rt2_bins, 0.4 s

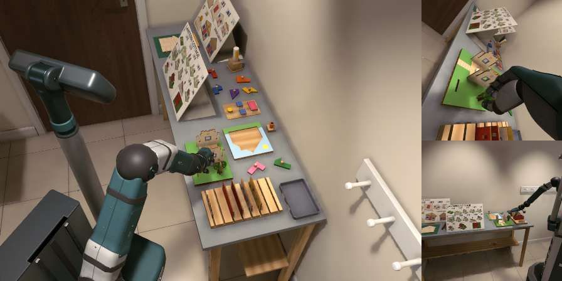R 89 596 896, 20 17 -97, -20 97 13, 17, tips 15 31 124, 21 63 125, 4 63 125. Base. Camera 450 -189 2072, -27 59 -76, 91 42 1

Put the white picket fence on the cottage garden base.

0 129 128 128 128 128 128 209 128 128 128 128 128 128 128 128 128 108 129 116
